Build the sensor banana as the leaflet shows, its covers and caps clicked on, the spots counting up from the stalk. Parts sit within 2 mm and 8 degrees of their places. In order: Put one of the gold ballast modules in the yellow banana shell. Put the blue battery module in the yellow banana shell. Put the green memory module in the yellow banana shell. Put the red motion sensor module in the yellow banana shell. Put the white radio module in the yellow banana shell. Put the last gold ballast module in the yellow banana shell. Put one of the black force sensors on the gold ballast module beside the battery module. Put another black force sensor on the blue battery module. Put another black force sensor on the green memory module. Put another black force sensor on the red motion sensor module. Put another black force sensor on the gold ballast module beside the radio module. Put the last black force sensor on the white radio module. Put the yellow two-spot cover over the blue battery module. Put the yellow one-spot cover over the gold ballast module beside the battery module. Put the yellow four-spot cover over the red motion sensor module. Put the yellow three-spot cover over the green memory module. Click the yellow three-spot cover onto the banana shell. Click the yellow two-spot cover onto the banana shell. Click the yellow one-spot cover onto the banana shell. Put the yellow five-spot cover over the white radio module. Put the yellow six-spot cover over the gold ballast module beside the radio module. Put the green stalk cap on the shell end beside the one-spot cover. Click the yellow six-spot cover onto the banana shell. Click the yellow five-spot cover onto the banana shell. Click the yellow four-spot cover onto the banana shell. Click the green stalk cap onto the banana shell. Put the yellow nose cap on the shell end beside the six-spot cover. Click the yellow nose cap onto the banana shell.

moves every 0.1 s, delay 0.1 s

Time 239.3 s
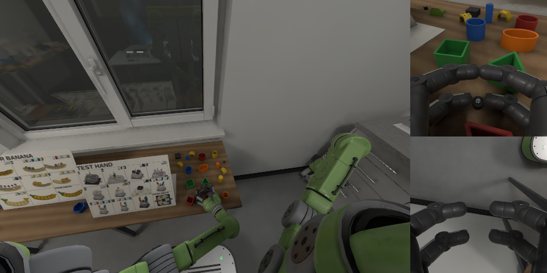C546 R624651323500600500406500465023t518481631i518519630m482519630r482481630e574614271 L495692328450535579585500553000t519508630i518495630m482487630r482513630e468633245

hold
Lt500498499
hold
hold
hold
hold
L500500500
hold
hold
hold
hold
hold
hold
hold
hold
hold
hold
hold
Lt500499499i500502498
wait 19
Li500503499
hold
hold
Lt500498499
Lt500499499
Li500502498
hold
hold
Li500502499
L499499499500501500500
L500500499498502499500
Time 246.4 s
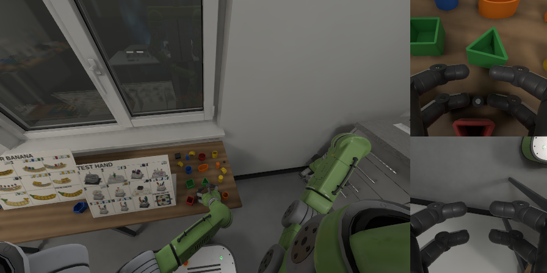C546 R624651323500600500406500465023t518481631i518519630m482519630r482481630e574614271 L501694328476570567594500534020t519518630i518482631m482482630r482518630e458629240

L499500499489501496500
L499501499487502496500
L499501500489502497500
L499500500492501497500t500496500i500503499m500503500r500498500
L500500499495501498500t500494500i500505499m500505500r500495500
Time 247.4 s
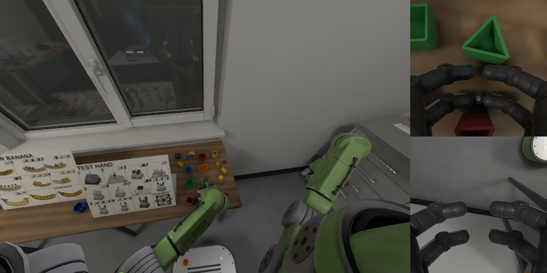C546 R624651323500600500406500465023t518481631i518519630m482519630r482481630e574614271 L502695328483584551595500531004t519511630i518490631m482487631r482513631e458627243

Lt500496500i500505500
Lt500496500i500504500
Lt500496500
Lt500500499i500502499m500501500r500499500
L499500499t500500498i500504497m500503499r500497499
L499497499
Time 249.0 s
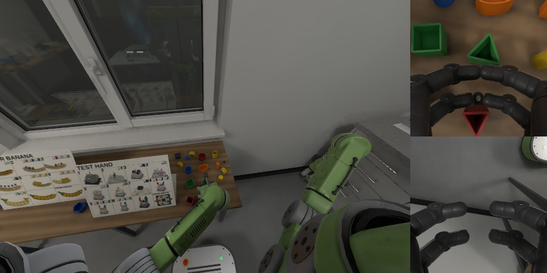C546 R624651323500600500406500465023t518481631i518519630m482519630r482481630e574614271 L502685327483584552595500531000t519508630i518495630m482487630r482513630e457624241

hold
R492501503500496500500 L497492499503500501500t500499499i500502499
R484503508500492500500e492498501 L494484499506500502500e498500497
R475505514500488499500 L486481500511500503500
R468507519499484499500 L478482501516501505500i500502498
R460509524499480500500 L471486501520501507500
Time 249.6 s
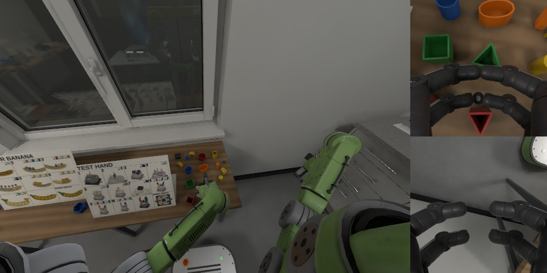C546 R616653328500600499412500452023t518481631i518519630m482519630r482481630e569615272 L497679327481577561595500530000t519508630i518495630m482487630r482513630e451625236

R455510527500478500500 L466487500523499507500
R454511529500477499500 L460486495522492508500
R453511530500476499500 L457484491519484508500
R453512529500477500500 L460483487512478506500
R454512529500477500500 L465484483506473503500
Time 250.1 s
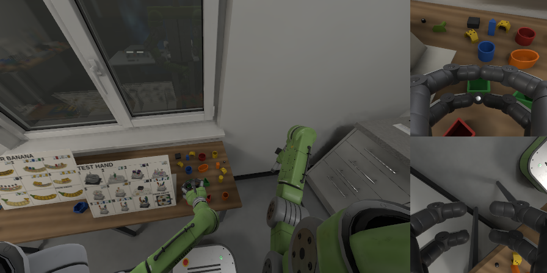C546 R592659344502600498440500420023t518481631i518519630m482519630r482481630e561618278 L477670326461547579590500544000t519508630i518495630m482487630r482513630e443626229

R454512530500477499500 L468488478502471502500
R454512529501478499500 L471493474501472501500
R454513529501478500500 L476500472500477501500
R454513529501478500500 L480505472500482501500
R454514529501479499500 L486507477500487501500
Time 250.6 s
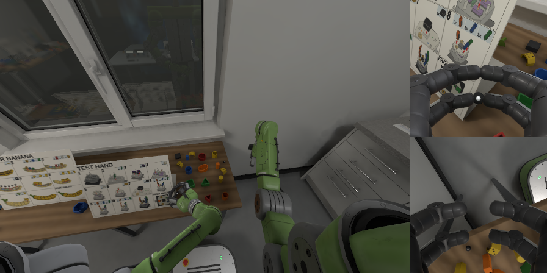C546 R566667360504600498480499402023t518481631i518519630m482519630r482481630e553619287 L461666312429544555561500579000t519508630i518495630m482487630r482513630e446624231

R455516529501479499500 L492506484500492500500
R458520527502480499500 L496504491500496500500
R460524524502481499500e491503508 Le503492502
R467527519502484498500
R476526514502487498500
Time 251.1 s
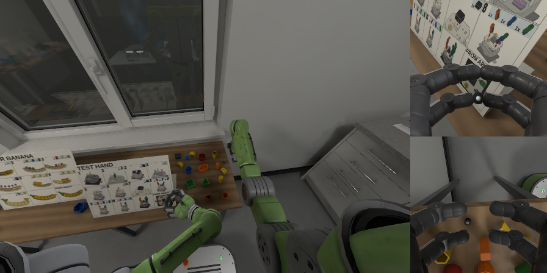C546 R544679375508600501517499402023t518481631i518519631m482519630r482481630e544618298 L458668306424544548553500585000t519508630i518495630m482487630r482513630e447622231

R485522508502491499500
R493516503502495499500
R497508501
hold
R501499499
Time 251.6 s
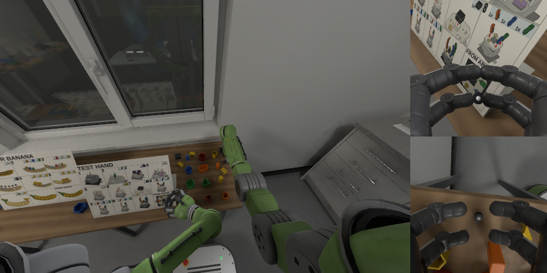C546 R537688378510599503529500404023t518481631i518519631m482519630r482481630e541619300 L458668306424544547553500585000t519508630i518495630m482487630r482513630e447622231

hold
R501500499e500506500 Le500505500
R501505500500499499500
R502511500501498498500 Li500503499
R501514500501498498500
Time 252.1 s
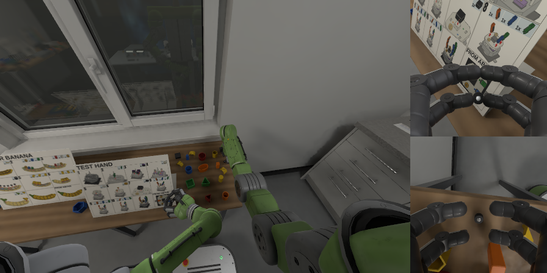C546 R538688379511599504530500405023t518481631i518519631m482519630r482481630e541620300 L458667306424544547553500585000t519508630i518495630m482487630r482513630e446622231

R501518498501498498500
R501515499
R500512499t500503500i500497500m500498500r500502500
R500507499t500505500i500495500m500495500r500505500
R500503499i500495500
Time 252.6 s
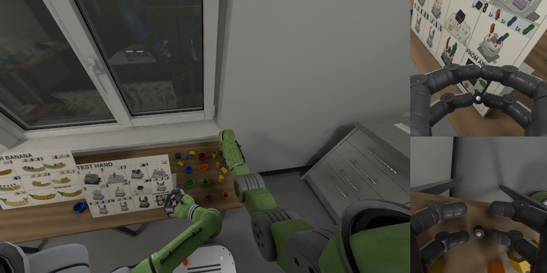C546 R538697379513599505532500405020t518482631i518518631m482518630r482482630e541621300 L458667306424544547553500585000t519508630i518495630m482487630r482513630e446622231

Rt500503500i500495500m500495500r500505500
Rt500503500i500495500m500495500r500505500
Rt500503500i500495500m500495500r500505500
Rt500503500i500495500m500501500r500499500 Li500502499
Rt500504500i500495500
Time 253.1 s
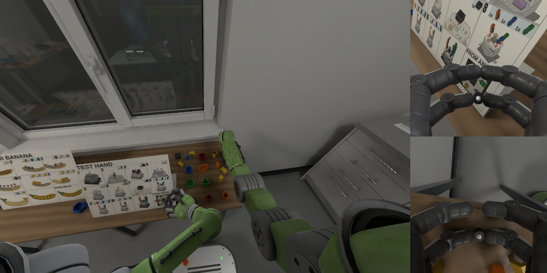C546 R538697379513599505532501405006t518488631i518510631m482513631r482487631e541621300 L458667306424544547553500585000t519508630i518495630m482487630r482513630e446622231

Rt500504500i500495500
Rt500504500i500496500
Rt500504500
Rt500500499i500499499m500499500r500501500
Rt500500498i500496497m500497498r500503498
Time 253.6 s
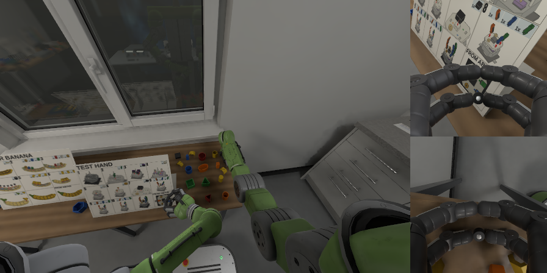C546 R538697379513599505532501405000t518493631i518506631m482514630r482486631e541621300 L458667306424544547553500585000t519508630i518495630m482487630r482513630e446622231

R501500499
Rt500502499m500497499r500503499
R501499500i500497499
hold
Rr500503499
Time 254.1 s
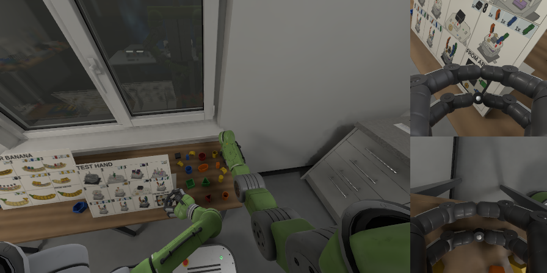C546 R539697379513599505532501405000t518492630i518505630m482513630r482487630e541621300 L458667306424544547553500585000t519508630i518495630m482487630r482513630e446622231

hold
R500497499
R500493498
R500488498
R500485497
R501482494
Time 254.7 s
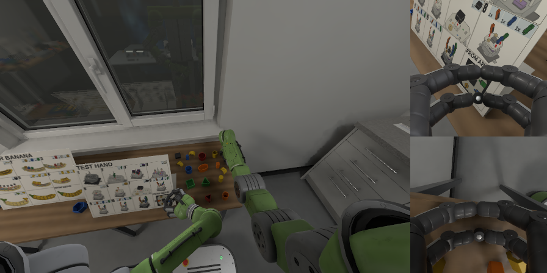C546 R539694378513599505532501405000t518492630i518505630m482513630r482487630e541621299 L458667306424544547553500585000t519508630i518495630m482487630r482513630e446622231

R502478490499500501500
R504477483
R505477475499501501500
R506477467499502501500
R505476461500502501500
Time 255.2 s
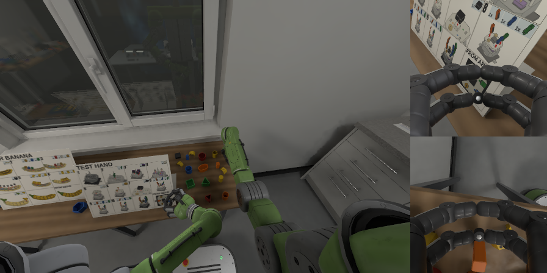C546 R541682369511599505531501405000t518492630i518505630m482513630r482487630e544624288 L458667306424544547553500585000t519508630i518495630m482487630r482513630e446622231

R502472459502504498500t500501499i500498498
R497467460505506495500
R491465460508507493500
R487467459511507492500m500497499
R485472458513507493500
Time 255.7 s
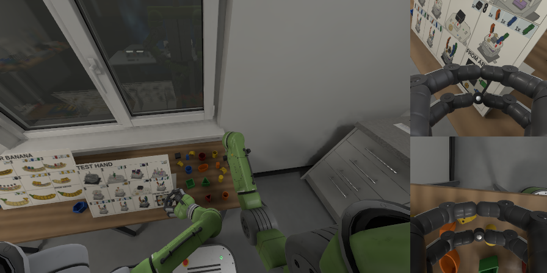C546 R539665348519597516523511403000t518492630i518505630m482513630r482487630e544627264 L458667307424544547553500585000t519508630i518495630m482487630r482513630e446622232

R486480455514506496500
R488487456514504499500
R490492461513503501500
R493495469510502501500
R495498478507501501500
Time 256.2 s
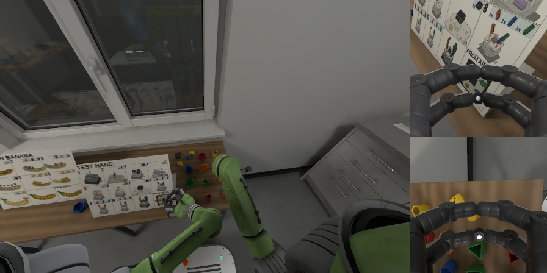C546 R533656327524589539515536408000t518492630i518505630m482513630r482487630e552631239 L458667307424544547553500585000t519508630i518495630m482487630r482513630e446622232

R497500487504501500500
hold
R499500499
hold
hold
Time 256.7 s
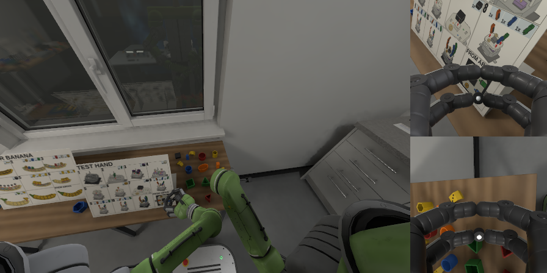C546 R532655323524587543514541410000t518492630i518505630m482513630r482487630e555631236 L458667307424544547553500585000t519508630i518495630m482487630r482513630e446622232

hold
hold
B500502500
B500505500
B500510500
B499515501
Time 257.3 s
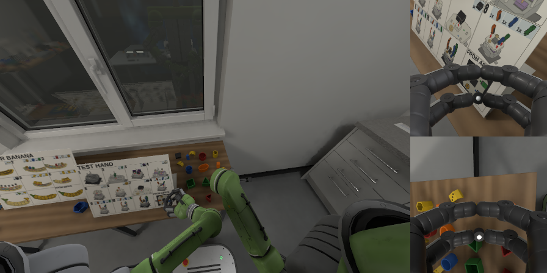C546 R531656323524587543514541410000t518492630i518505630m482513630r482487630e554631236 L458667307423544547553500585000t519508630i518495630m482487630r482513630e445622232

R498499499500500500500 B499519501
B499522501
B499526501
Lt500499500i500501499 B499531501
B499534501
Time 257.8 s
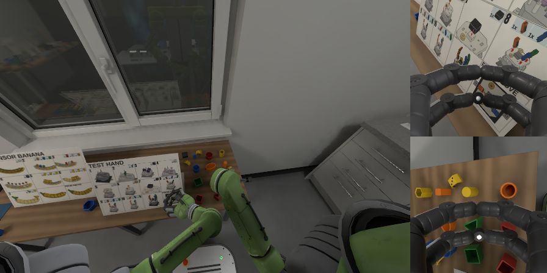C546 R532655323524587543514541410000t518492630i518505630m482513630r482487630e554631236 L458667307424544547553500585000t519508630i518495630m482487630r482513630e446622232

B499537501
Lt500499499 B498541501
Li500502499 B498545501
B498548502
B498551502
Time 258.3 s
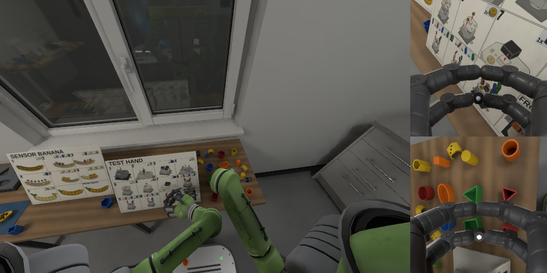C546 R532655323524587543514541410000t518492630i518505630m482513630r482487630e554631236 L458667307424544547553500585000t519508630i518495630m482487630r482513630e446622232

B498554502
B498556502
B498559502
Li500503499 B498561502
B498563502
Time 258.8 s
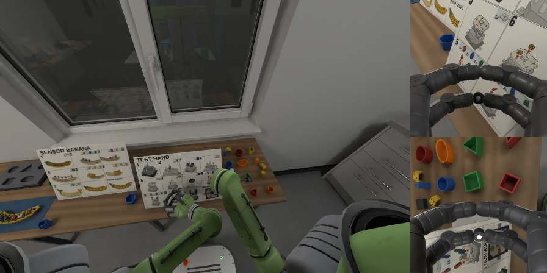C546 R532655323524587543514541410000t518492630i518505630m482513630r482487630e554631236 L458667307424544547553500585000t519508630i518495630m482487630r482513630e446622232

B497565502
B497566502
B497568503
B498569503
R499500500 B498570502
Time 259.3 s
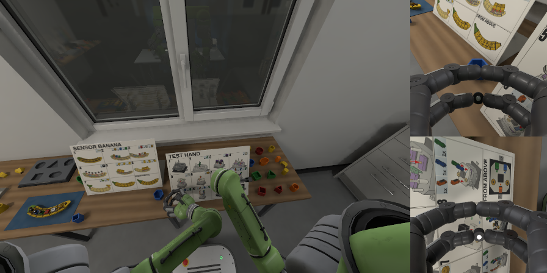C546 R532655323524587543514541410000t518492630i518505630m482513630r482487630e554631236 L458667307424544547553500585000t519508630i518495630m482487630r482513630e446622232

B497570502
B497570502
B498570503
B498570503
B497570502
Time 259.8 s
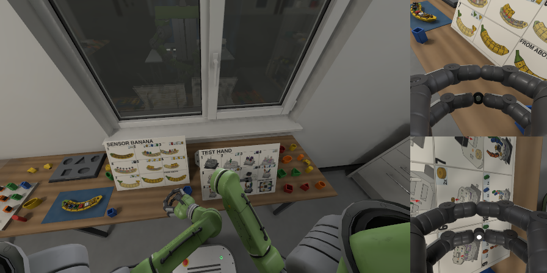C546 R532655323524587543514541410000t518492630i518505630m482513630r482487630e555631236 L458667307424544547553500585000t519508630i518495630m482487630r482513630e446622232

B497569502
B497568502
B497567503
B497565502
B498564502
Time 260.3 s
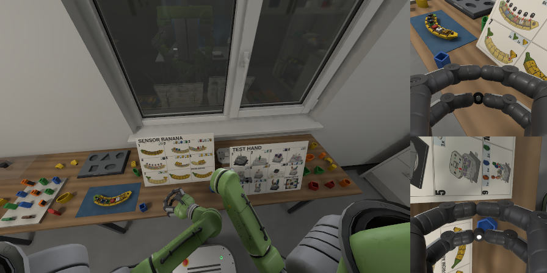C546 R532655323524587543514541410000t518492630i518505630m482513630r482487630e555631236 L458667307424544547553500585000t519508630i518495630m482487630r482513630e447622232

B498562502
B498560502
Rt500502499i500497499 B498558502
B498555502
Rt500501499 B498552502
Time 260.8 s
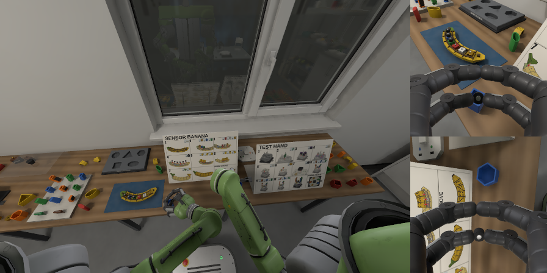C546 R532655323524587543514541410000t518492630i518505630m482513630r482487630e555631236 L458667307424544547553500585000t519508630i518495630m482487630r482513630e447622232

Ri500498499 B498550502
B498547502
B498543501
B499539501
B499536501
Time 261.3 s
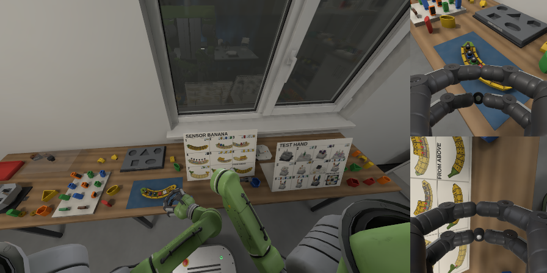C546 R532655323524587543514541410000t518492630i518505630m482513630r482487630e555631236 L458667307424544548553500585000t519508630i518495630m482487630r482513630e447622232

B499532501
B499529501
B499525501
B499521501
Ri500497499 B499517501
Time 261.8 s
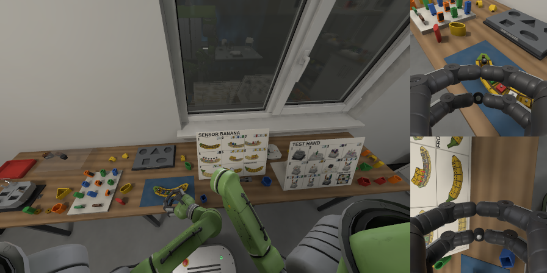C546 R532655323524587543514541410000t518492630i518505630m482513630r482487630e555631236 L458667307424544547553500585000t519508630i518495630m482487630r482513630e447622232

B499513501
B500508500
B500504500
Ri500498499
hold
